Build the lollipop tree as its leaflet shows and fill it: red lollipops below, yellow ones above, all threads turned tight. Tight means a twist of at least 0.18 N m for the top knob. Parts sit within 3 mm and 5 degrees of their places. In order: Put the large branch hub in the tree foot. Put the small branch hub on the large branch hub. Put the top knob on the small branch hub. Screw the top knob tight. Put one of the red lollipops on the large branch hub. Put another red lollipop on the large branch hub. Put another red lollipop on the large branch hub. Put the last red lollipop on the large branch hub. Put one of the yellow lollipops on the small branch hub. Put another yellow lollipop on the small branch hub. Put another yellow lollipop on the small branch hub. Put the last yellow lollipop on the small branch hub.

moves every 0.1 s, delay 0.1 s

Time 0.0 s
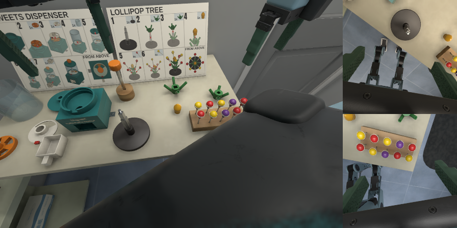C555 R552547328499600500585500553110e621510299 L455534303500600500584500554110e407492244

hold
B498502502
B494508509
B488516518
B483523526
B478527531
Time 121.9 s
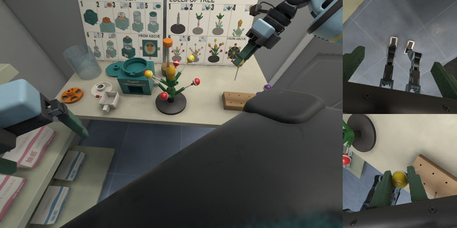C555 R551572360461591491577539550025e622539308 L440562273500600500584500554110e382504223

R456483517495512492500
R456482517495511492500e460479536 Le500500500
R456482517495511492500e456476533
R455481517495512492500
R454483515495512492500
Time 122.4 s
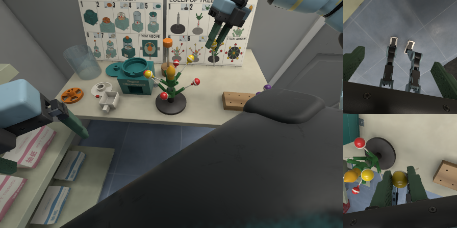C555 R527562370473596488591529528025e599528327 L440562273500600500584500554110e382504223

R453484514495511492500
R453487512494511491500
R452489509494511491500
R450493505495512491500
R449498501495512492500e439489505
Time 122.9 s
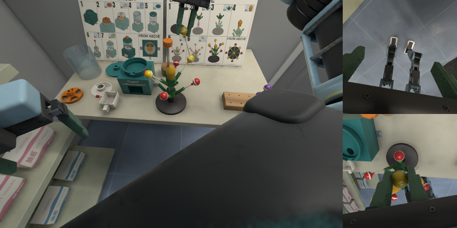C555 R501555376486597483599515505025e567519337 L440562273500600500584500554110e382504223

R450505495495511492500e443492500
R455511488496510493500
R472517484497507495500
R490519484498503498500
R499513490499501499500
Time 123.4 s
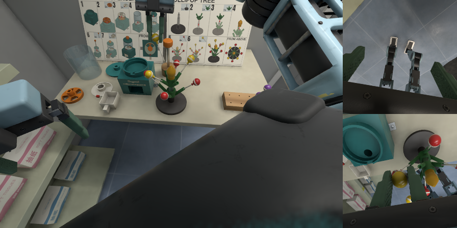C555 R483562370493597478599504489025e549520338 L440562274500600500584500554110e382504223

hold
hold
hold
R503505498500501501500
R505510495499501502500
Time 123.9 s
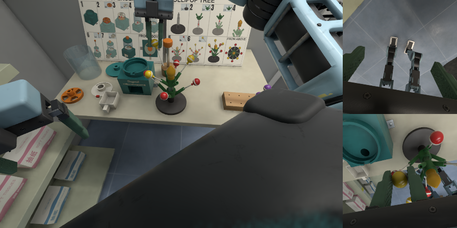C555 R483564369493597478599504488025e550521338 L440562274500600500584500554110e382504223

R506511494499501501500
R505510493
R505512492
R505513491
R504508494
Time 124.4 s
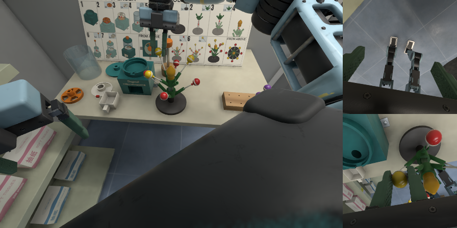C555 R485571364492597477599505487025e557524339 L440562274500600500584500554110e382504223

hold
hold
hold
R500501500500500500512
hold
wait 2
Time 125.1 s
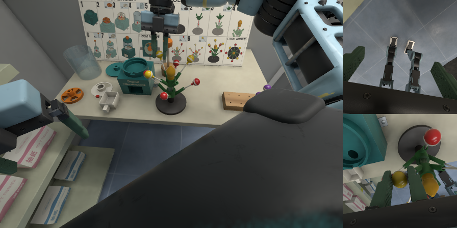C555 R486571364491597477599506487025e557524339 L440562274500600500584500554110e382504223

hold
hold
hold
hold
R501492501
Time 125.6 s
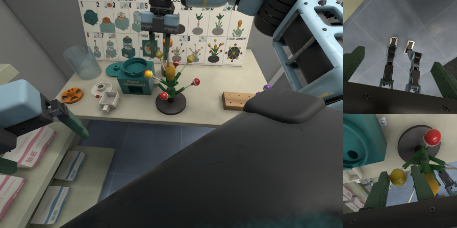C555 R486571364492597477599505487037e557524339 L440562274500600500584500554110e382504223

R503478504
R510469500501497501500e507485496
R521469488502493503500e525485495
R533475479502490506503e543492494
R542484476503488507500
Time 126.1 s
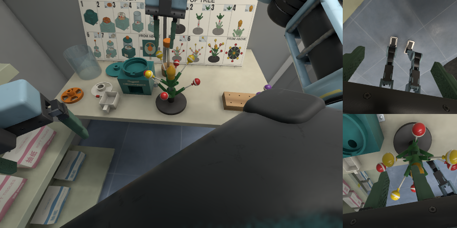C555 R494558360489597478599510496038e568518337 L440562273501600500584500554110e382504223

R547494478504487508500
R549500481504486508500
R550504485503486508500
R551507488503486508500
R551510491504485508500
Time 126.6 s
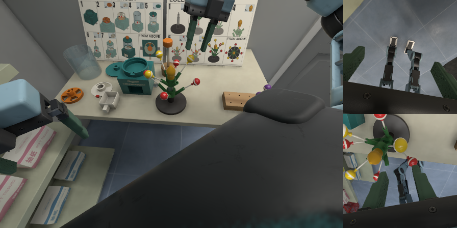C555 R520557350479596481594525522040e598526328 L440562273501600500584500554110e382504223

R551513493504485508500
R551514494503486508500
R550514495503486508500
R550514495503486507500
R550514496504486507500
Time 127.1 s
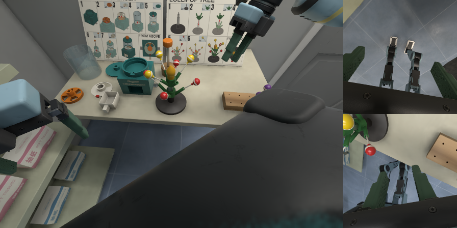C555 R547565347470594481580535548040e620537310 L440562273500600500584500554110e382504223

R550515496504486508500
R550515496504486508500e522517465 Le500500500
R550514495503486508500e517517468
R549514496503486508500
R550514496504486507500
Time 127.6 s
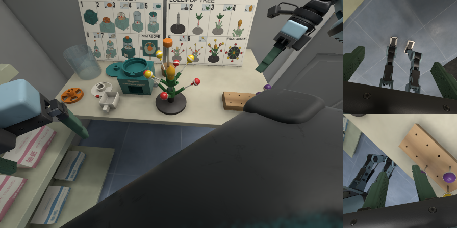C555 R574572344461590479559542569040e631546292 L440562274500600500584500554110e382504223

R550515495504486507500
R549514495504486508500e509500477
R549514496504486508500e508489480 Le500500500
R542515495504488507500e506485483
R528518494503491505500e504489487
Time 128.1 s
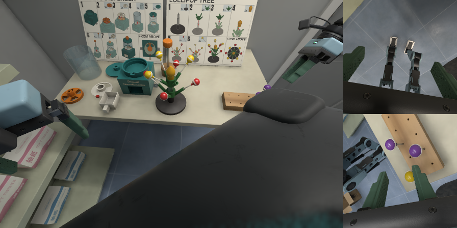C555 R600581341454585474533543584040e636544280 L440562274500600500584500554110e382504223

R514515496502494503500e502493493
R505508498
hold
R500500500
hold
R496507498500500500497
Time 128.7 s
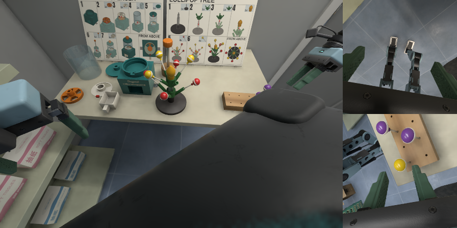C555 R604585340454584473528543586040e636542278 L440562274500600500584500554110e382504223

R490519495
R486526492
R487525492
R491518494
R496508498
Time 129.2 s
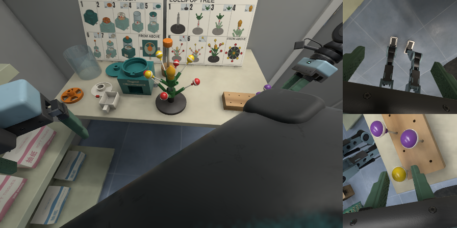C555 R599595337454584473528543586037e637543276 L440562273500600500584500554110e382504223

hold
R500500500
R500500500500500500483
hold
hold
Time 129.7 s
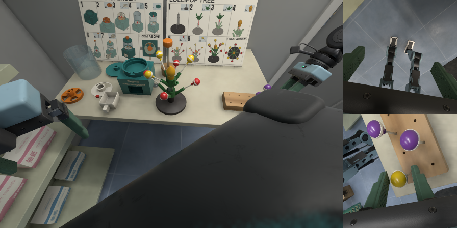C555 R598596337454584473528543586028e637543276 L440562273500600500584500554110e382504223

hold
hold
hold
R500484500
R499468498e500502499
R493460491501498500500
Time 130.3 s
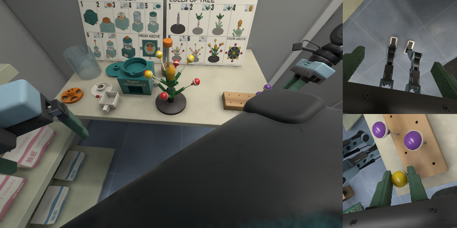C555 R598589336454584473528542586025e637542275 L440561273500600500584500554110e382503223

R486459484504495500500
R475462478507492500500e503491486
R464469476508489501500
R456475479510487501500
R451480484511486502500
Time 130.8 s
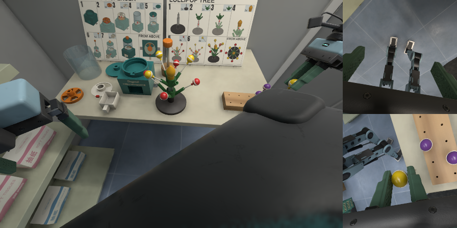C555 R583571326457588478513530594025e638541270 L440562273500600500584500554110e382504223

R448484490512485502500
R446487494512485502500
R444490496513485502500e490500536
R444493499513485502500e487499541
R443494501513485503500e482498546
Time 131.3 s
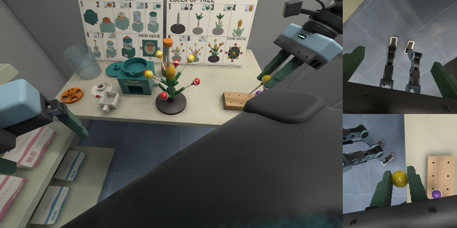C555 R554564323460591488485507599025e634540286 L440562273500600500584500554110e382504223

R442494501512485503500
R443494501512485502500
R443494501513485502500
R443494502513485502500
R445496502512486502500
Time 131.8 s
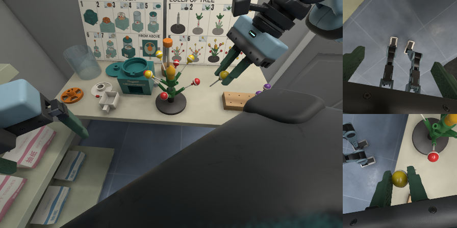C555 R523560323460591498458484589025e617536314 L440562273500600500584500554110e382504223

R455503506509490502500
R468509510506493501500
R484508508
R496503503501499501500
hold
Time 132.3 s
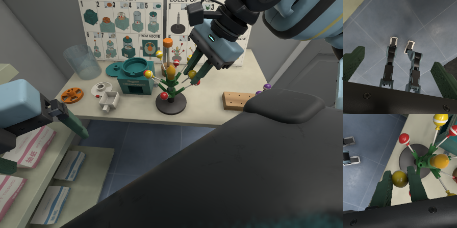C555 R508563326458591502448475582025e605536324 L440562273500600500584500554110e382504223

R501500500
hold
R498502501502500501500
R497502501503500503500
R496502501503499504500
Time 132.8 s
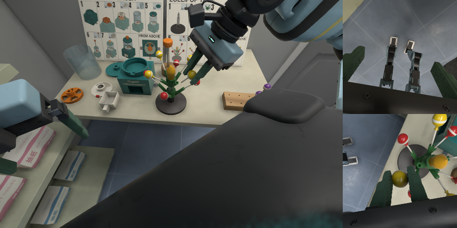C555 R508563326456590504449472581025e606536324 L440562273500600500584500554110e382504223

R496503502503499503500
R496506504502499502500
R495510507
R494513510
R493514511e496500503
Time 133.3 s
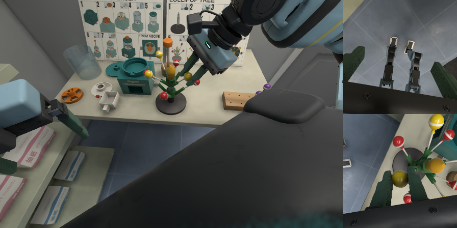C555 R505567329453588506449468579025e606538324 L440562273500600500584500554110e382504223

R495508507e497499502
hold
R500500500
hold
R500500500500500500512
hold
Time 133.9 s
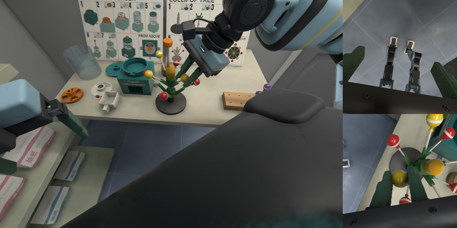C555 R504570331453588506449468579025e605538324 L440562273500600500584500554110e382504223

hold
hold
R501498500
R507488499
R513477497500500500513
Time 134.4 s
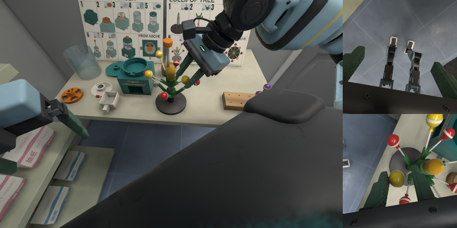C555 R505568331453588506449468580037e606537324 L440562273500600500584500554110e382504223

R520469489
R524467481500500500531
R526468474
R526471472500500500516
R522476475
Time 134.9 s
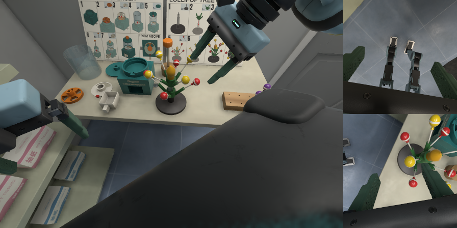C555 R517551321453588506449467580080e614534317 L440562273500600500584500554110e382504223

R517482480
R509491489
hold
R500500500
hold
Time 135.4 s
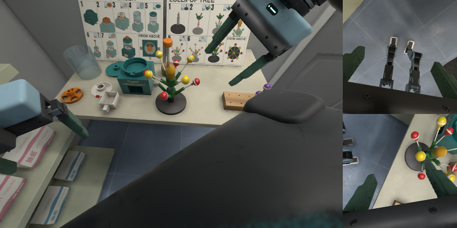C555 R522546315453588506449467580080e616533314 L440562273500600500584500554110e382504223

hold
hold
hold
hold
hold
